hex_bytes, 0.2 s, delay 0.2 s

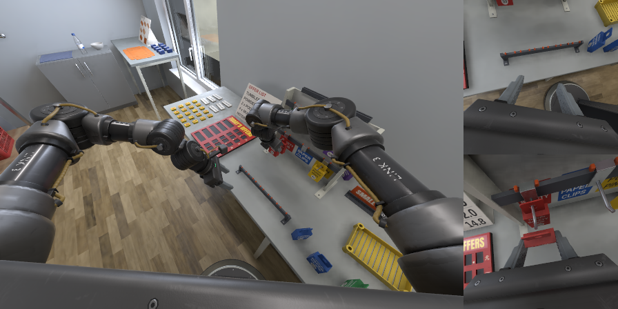R 220 569 548, 46 82 34, 59 0 -81, 53. L -16 522 326, 56 82 12, 20 0 -98, 66. Base. Camera 693, 0 76 65, 100 0 0

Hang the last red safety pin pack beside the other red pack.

8437FD86D80A7E880988E800800800800800800662800800800
